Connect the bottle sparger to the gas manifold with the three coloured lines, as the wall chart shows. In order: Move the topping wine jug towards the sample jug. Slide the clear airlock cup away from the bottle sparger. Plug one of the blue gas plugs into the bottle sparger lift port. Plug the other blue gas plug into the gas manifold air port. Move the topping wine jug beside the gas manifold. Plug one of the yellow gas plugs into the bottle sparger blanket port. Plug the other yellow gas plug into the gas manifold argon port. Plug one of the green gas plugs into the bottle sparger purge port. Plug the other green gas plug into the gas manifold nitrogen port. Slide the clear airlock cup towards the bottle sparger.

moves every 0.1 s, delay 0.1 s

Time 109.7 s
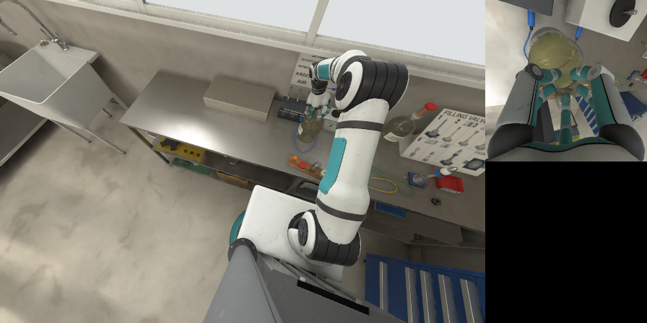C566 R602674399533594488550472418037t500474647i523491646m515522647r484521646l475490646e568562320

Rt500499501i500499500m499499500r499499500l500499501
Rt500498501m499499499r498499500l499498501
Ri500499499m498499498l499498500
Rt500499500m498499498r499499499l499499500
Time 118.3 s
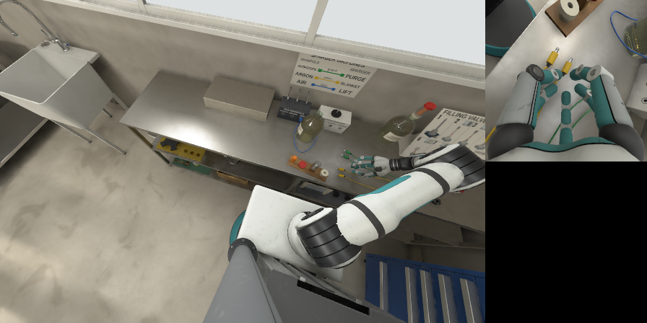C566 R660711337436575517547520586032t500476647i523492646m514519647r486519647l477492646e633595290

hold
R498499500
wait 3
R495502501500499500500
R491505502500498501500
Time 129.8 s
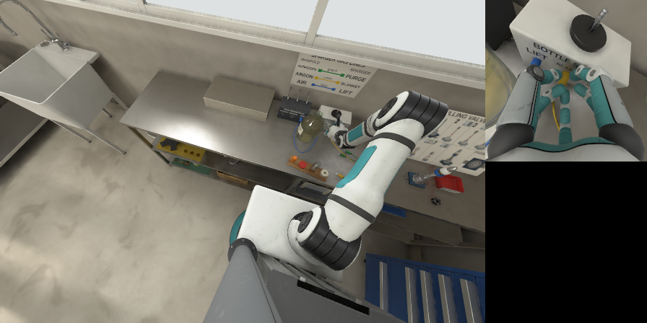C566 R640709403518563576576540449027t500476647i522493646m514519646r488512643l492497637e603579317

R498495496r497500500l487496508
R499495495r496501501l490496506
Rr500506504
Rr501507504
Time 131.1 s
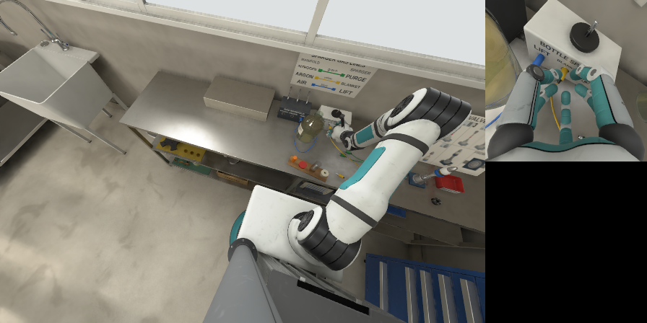C566 R640701396509563577583538459032t500476647i523492646m514519647r486519647l478493646e606571311

R511487451498478498500
R512491448498479497500
R512495447499480497500
R512498446499481498500
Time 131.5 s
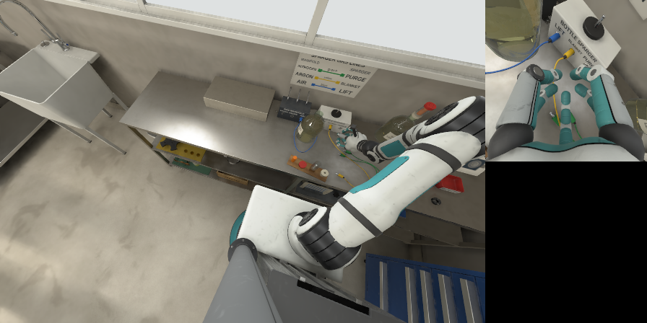C566 R645696377488565575593534485032t500476647i523492646m514520647r486519647l478493646e614566298

R513501446499481498500
R513504447499481498500
R512506447499481498500
R511508448499480497500
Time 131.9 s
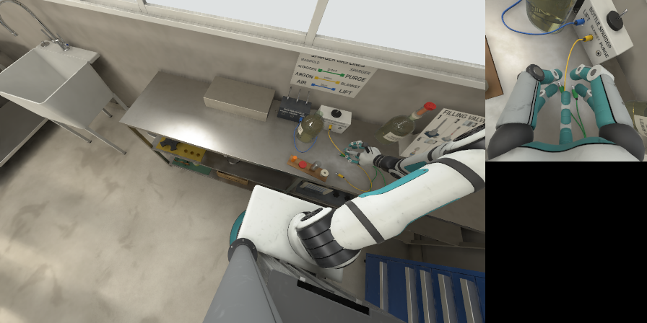C566 R650696355471567569595530511032t500476647i523492646m514520647r486519647l478493646e623566286

R511511448499479497500
R510515451500477497500
R508519456500475497500
R504522465500476496500
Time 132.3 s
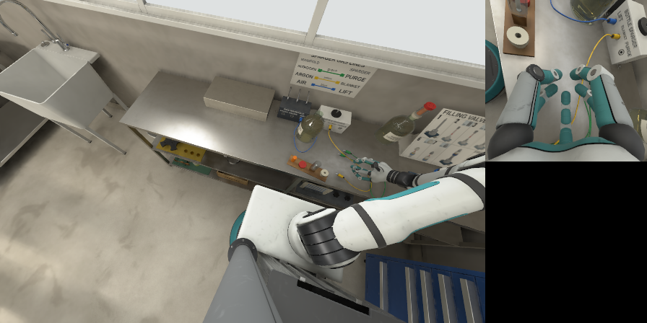C566 R655701333455568557588526539032t500476647i523492646m514520647r486519647l478493646e631573278

R500524479500479497500
R497520490500484498500
R497511496
R498502499500498499500
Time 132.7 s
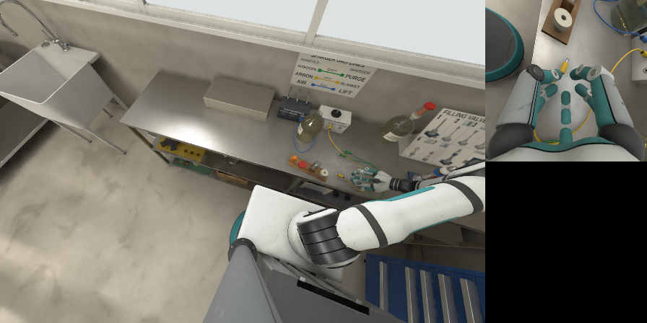C566 R655710323442570542574523564032t500476647i523492646m514520647r486519647l478493646e636583277

hold
hold
hold
hold
R498499500
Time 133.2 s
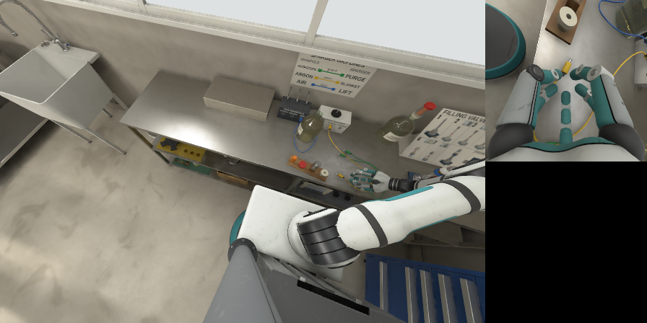C566 R655711322442571541573522565032t500476647i523492646m514520647r486519647l478493646e636584277

hold
hold
hold
R496502501
R493505504
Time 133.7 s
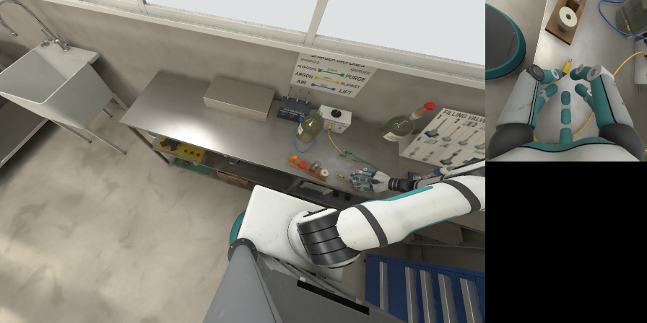C566 R655711323442571541573522565032t500476647i523492646m514520647r486519647l478493646e636584277

R488510508
R486513509
R486513508
R488511507
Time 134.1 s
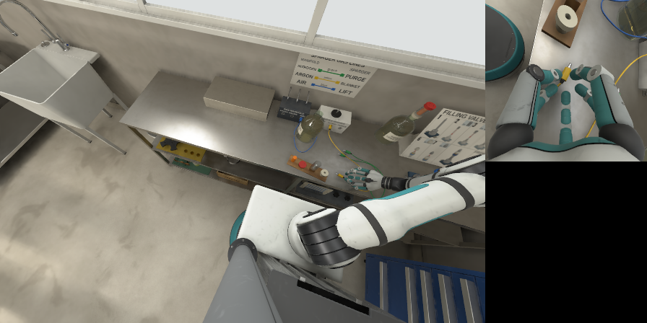C566 R650716326442571541572522565032t500476647i523492646m514520647r486519647l478493646e636586280

R492508505
R495505502t500503500i499501501m499499500r502499500l500500501
R497503500t500506500i496502501m497496500r504496500l504501501
Ri492503500
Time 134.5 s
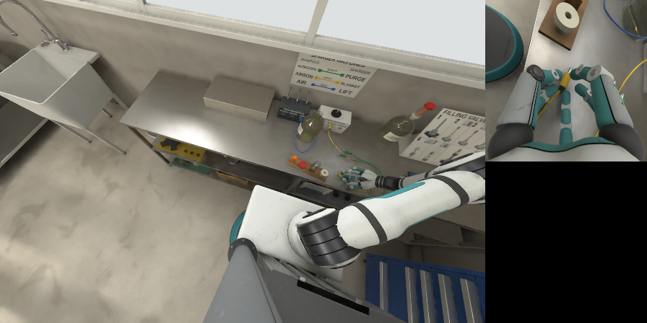C566 R648720328442571541573522565030t500477647i523493647m514519647r487519647l478493646e636588282

R499501500t500506500i494502500m497496500r503495500l505502500
R499501500t500505500i494502500m497496500r503495500l505502500
R499501500i496501500m497496500l505502500
Rt500504498i494502497m497496498r503495497l505502498
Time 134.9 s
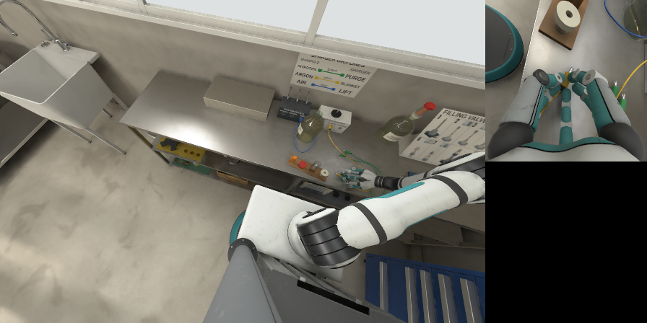C566 R648720328442571541573522565018t500484647i516495647m511514647r490514647l484494647e636589282

R499500500t500501499i499500499m498498499r501498499l502502499
Rm499499500
Rt500499501r499498500
Rr499498500l501503500
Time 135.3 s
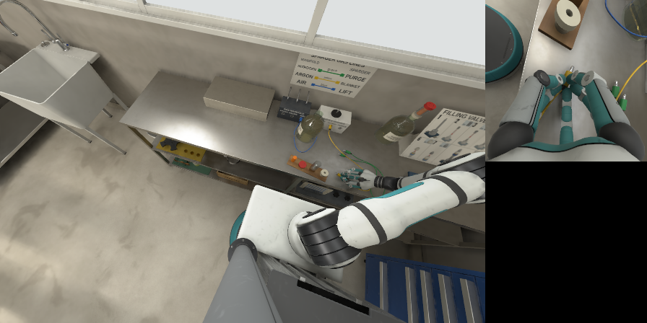C566 R648721328442571541573522565013t500486646i513496646m509512646r492513647l486494647e636589282

R499494499
R498488499r498497499
R499480499l502503499
R499476500r498496499
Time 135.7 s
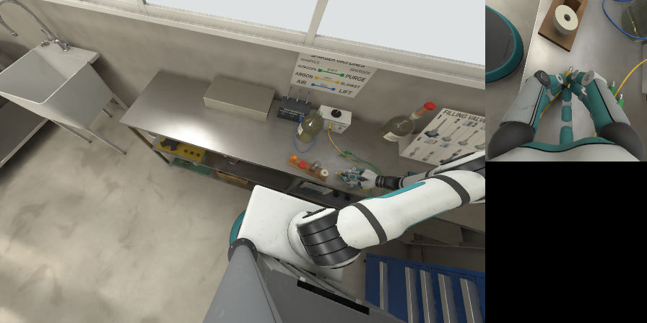C566 R647718328442571541573522565014t500486647i514495646m508512647r492513647l485494648e635587282

R499478499l503504498
R499484499r499496499
R499491499
Rr499495499
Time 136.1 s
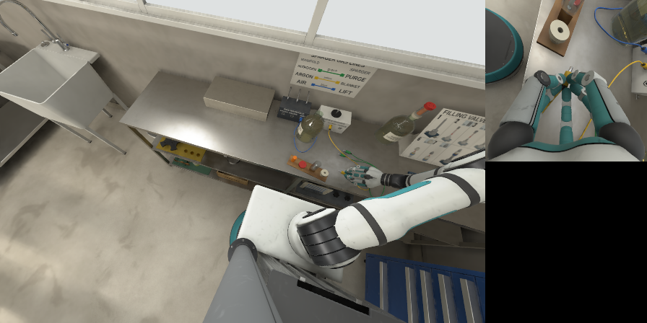C566 R648710328442571541573522565014t500486647i514495646m508512647r492513647l485495648e633580281

R499499500
Rl504504497
hold
Rr498495498
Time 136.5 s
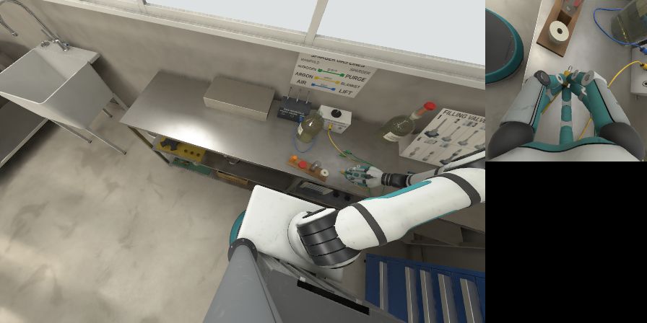C566 R647710328442571541573522565013t500486647i514495646m508512647r492513647l485495647e633580281

Rl504505497
R499496499r498495498
R496484501502503500500
R491471503503507499500r498494498
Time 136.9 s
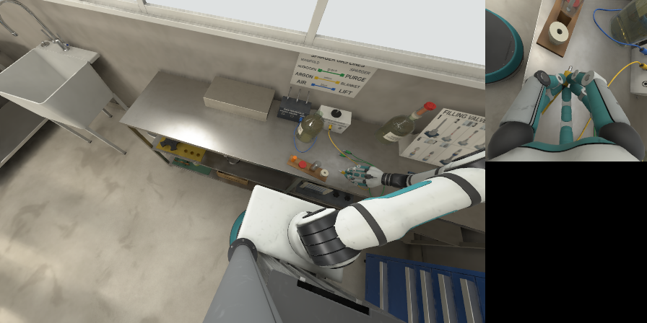C566 R647709328442570541573522565013t500486647i514495646m508512647r492512647l486495647e633579281

R482462507505512498500l504506497
R473459511506516498500
R464462517507517498500
R459468522506516497500r497494499
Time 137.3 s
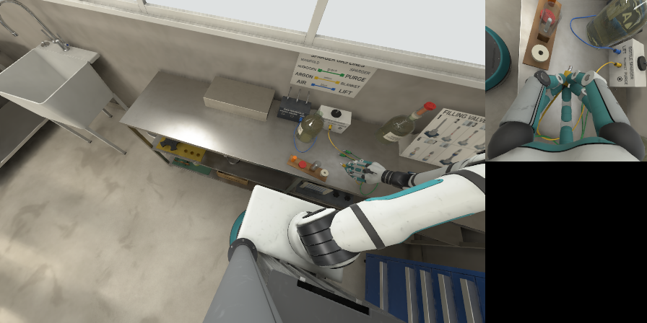C566 R639693332454568557585515551013t500486647i514495646m508512647r492512647l486495647e625564278

R456474525506516497500l505506497
R455479526506515497500
R455485528505514496500
R456489530504514496500l505507497
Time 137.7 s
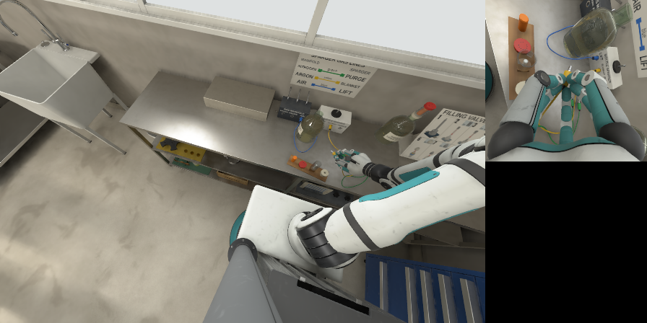C566 R621683344471565571595507531013t500486647i514495646m508512647r492512647l485495647e610548280

R458493530504513496500r497493498
R461497530504512496500
R463501531503512496500
R465504532503512496500l506507496
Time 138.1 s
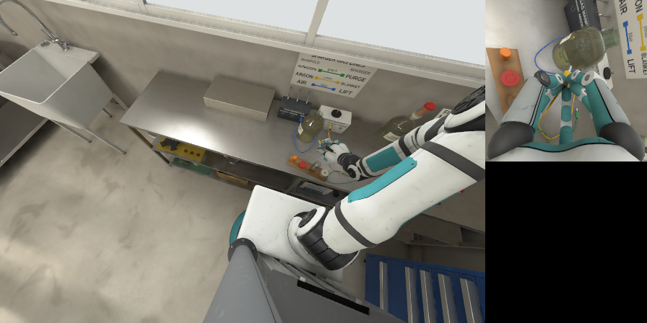C566 R604681357489562577599500514013t500486647i514495646m508512647r492512647l485495647e596543288

R466507533503512496500
R467510535503513496500r497493497
R468512537502513496500
R469516539502513495500
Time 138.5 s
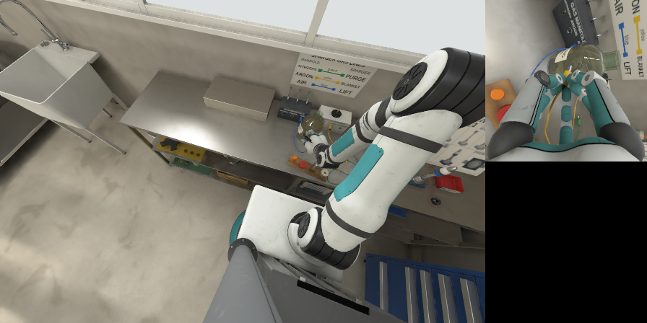C566 R589685371507560580600494496013t500486647i514495646m508512647r492512647l486495647e581546303

R471518541502514494500l506507496
R474521542501515494500r497492498
R477523543501515494500l507507496
R483525545501515494500
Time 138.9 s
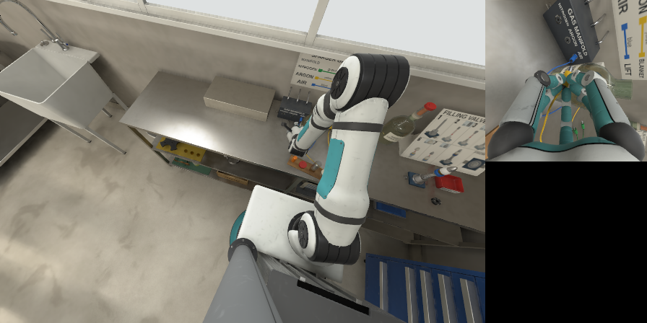C566 R578693389528557577596486476013t500486647i514495646m508512647r492512647l486495647e562556317

R488527545500516494500
R496526543499516494500
R502524539499515494500r497491497l507508495
R508520531499511496500
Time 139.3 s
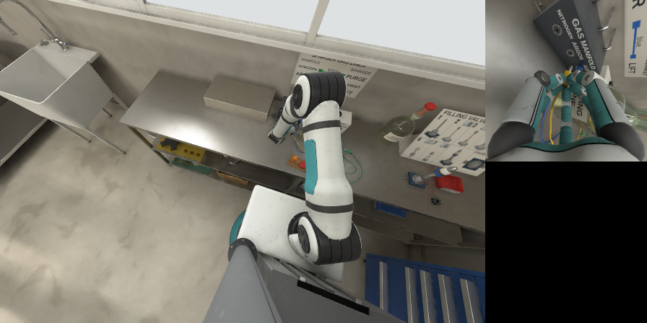C566 R574705407549554568587477456013t500486647i514495646m508512647r492512647l486495647e548573328

R511514522500506498500r496491497
R509506511
R504501502500501500500
hold
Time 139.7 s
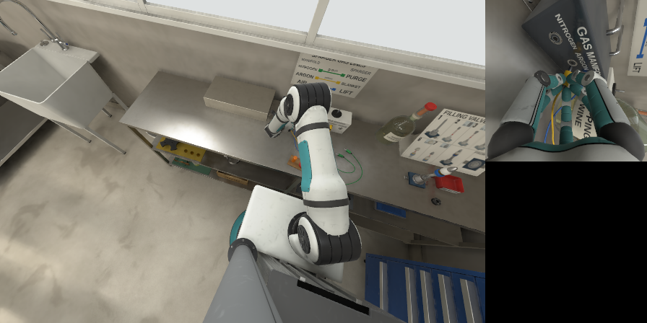C566 R576710415556553564582474449013t500486647i514495646m508512647r492512647l486495647e547585332

hold
hold
hold
R502498499
R503498498l507508495
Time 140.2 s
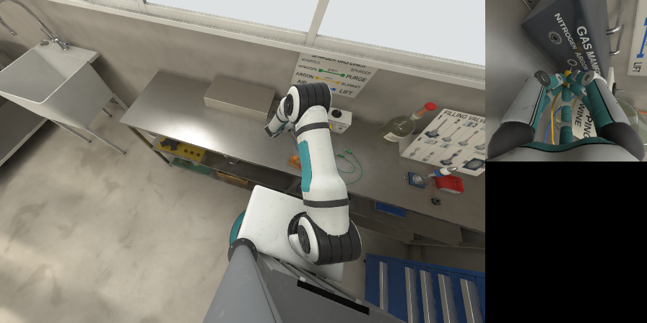C566 R576710415557553563582474449013t500486647i514495646m508512647r492512647l486495647e547585332

hold
Rr496490497
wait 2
R501500502499500500500r495490497l507508494
R501500505497501501500
